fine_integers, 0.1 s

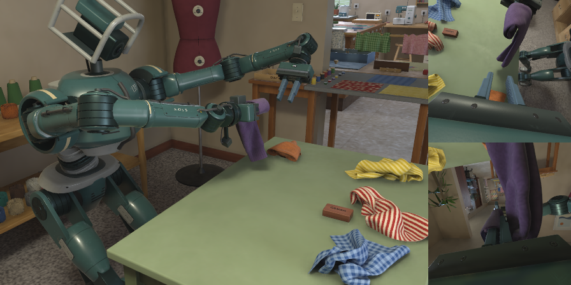R 498 190 1026, 16 98 -8, -98 15 -13, 4. L 516 345 1023, -4 -67 -74, -100 5 1, 29. Base. Camera 1036 -873 1362, -51 78 -35, 84 54 -2
49815,18972,102633,-12151,12484,9606,382,51586,34474,102282,17461,-18240,6647,2883,0,0,0

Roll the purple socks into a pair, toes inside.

49893,19111,102319,-11133,13565,10871,35,51577,34480,102285,17460,-18239,6649,2883,0,-1,0
